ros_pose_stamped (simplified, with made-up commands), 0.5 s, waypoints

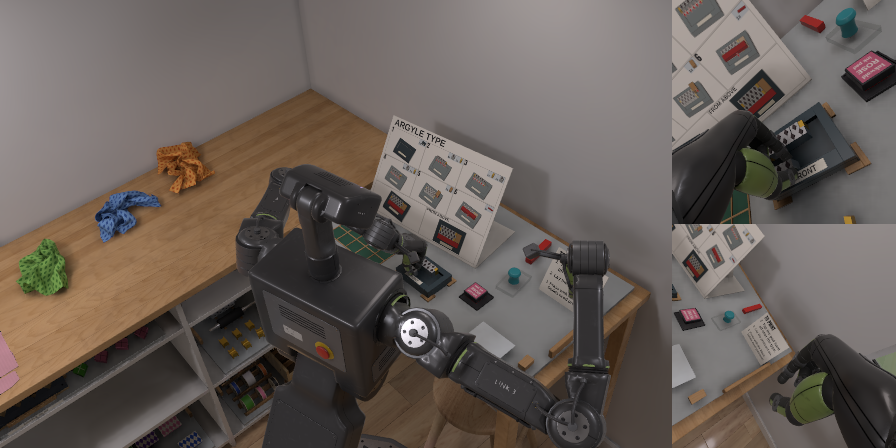R 340 -405 316, 0 -1 -100, 97 26 0, 5, tips 15 32 124, 15 61 125, 6 43 74, -10 41 66, -21 39 59. L 420 47 55, 0 1 -100, -98 22 0, 2, tips 15 -34 124, 16 -57 126, 6 -45 64, -10 -41 58, -22 -41 52. Base. Camera -663 -673 1438, 55 50 -67, 59 -80 -11
right_pose: {position: {x: 0.3398, y: -0.4047, z: 0.3156}, orientation: {x: 0.610, y: 0.792, z: -0.003, w: 0.001}}
right_gripper: {position: 0.0051}
right_thumb: {thumb_x: 0.0151, thumb_y: 0.0323, thumb_z: 0.1241}
right_index: {index_x: 0.0154, index_y: 0.0613, index_z: 0.1254}
right_middle: {middle_x: 0.0058, middle_y: 0.0435, middle_z: 0.0738}
right_ring: {ring_x: -0.0097, ring_y: 0.0406, ring_z: 0.0660}
right_little: {little_x: -0.0214, little_y: 0.0393, little_z: 0.0591}
left_pose: {position: {x: 0.4203, y: 0.0465, z: 0.0549}, orientation: {x: -0.626, y: 0.780, z: 0.004, w: 0.002}}
left_gripper: {position: 0.0019}
left_thumb: {thumb_x: 0.0149, thumb_y: -0.0339, thumb_z: 0.1244}
left_index: {index_x: 0.0159, index_y: -0.0566, index_z: 0.1258}
left_middle: {middle_x: 0.0064, middle_y: -0.0450, middle_z: 0.0645}
left_ring: {ring_x: -0.0104, ring_y: -0.0415, ring_z: 0.0578}
left_little: {little_x: -0.0216, little_y: -0.0411, little_z: 0.0523}
base: {forward: 0.0000, left: 0.0000, turn_left: 0.000}

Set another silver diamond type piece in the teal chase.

right_pose: {position: {x: 0.3399, y: -0.4048, z: 0.3154}, orientation: {x: 0.610, y: 0.792, z: -0.004, w: 0.001}}
right_gripper: {position: 0.0052}
right_thumb: {thumb_x: 0.0150, thumb_y: 0.0328, thumb_z: 0.1241}
right_index: {index_x: 0.0149, index_y: 0.0620, index_z: 0.1256}
right_middle: {middle_x: 0.0057, middle_y: 0.0434, middle_z: 0.0738}
right_ring: {ring_x: -0.0098, ring_y: 0.0406, ring_z: 0.0653}
right_little: {little_x: -0.0212, little_y: 0.0393, little_z: 0.0591}
left_pose: {position: {x: 0.4202, y: 0.0464, z: 0.0547}, orientation: {x: -0.625, y: 0.780, z: 0.005, w: 0.002}}
left_gripper: {position: 0.0077}
left_thumb: {thumb_x: 0.0148, thumb_y: -0.0302, thumb_z: 0.1243}
left_index: {index_x: 0.0154, index_y: -0.0601, index_z: 0.1258}
left_middle: {middle_x: 0.0063, middle_y: -0.0450, middle_z: 0.0642}
left_ring: {ring_x: -0.0106, ring_y: -0.0416, ring_z: 0.0577}
left_little: {little_x: -0.0208, little_y: -0.0403, little_z: 0.0527}
base: {forward: 0.0000, left: 0.0002, turn_left: 0.000}
